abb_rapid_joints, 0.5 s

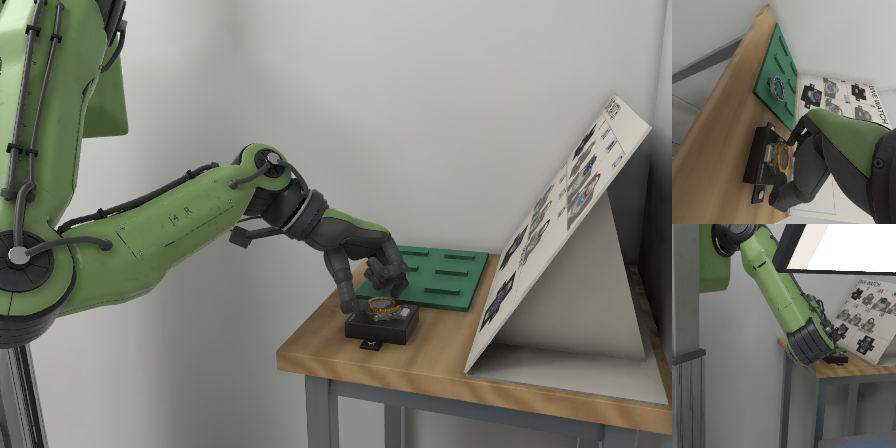R joints -25 42 138 -69 0, 379 -334 32, 22 -57 -79, 93 36 0, 28, tips 16 17 107, 16 77 107, 7 44 74, -10 40 66. Torso joints 715. Base. Camera 58 -939 331, 38 89 -27, 92 -40 -3
MoveAbsJ [-24.8,42.4,137.6,-68.6,-0.1], vmax, fine, tool0;
g_MoveTo 28.2;
Set_thumb [15.9,17.0,106.5];
Set_index [16.2,76.6,107.1];
Set_middle [6.5,43.8,73.8];
Set_ring [-10.3,39.9,65.6];
Set_torso [714.7];
Set_base [0.0,0.0,0.0];

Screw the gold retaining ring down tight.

MoveAbsJ [-30.8,50.1,136.6,-56.8,-0.2], vmax, fine, tool0;
g_MoveTo 27.8;
Set_thumb [16.6,16.6,106.4];
Set_index [15.7,76.1,107.1];
Set_middle [6.6,43.8,73.9];
Set_ring [-10.4,39.9,65.7];
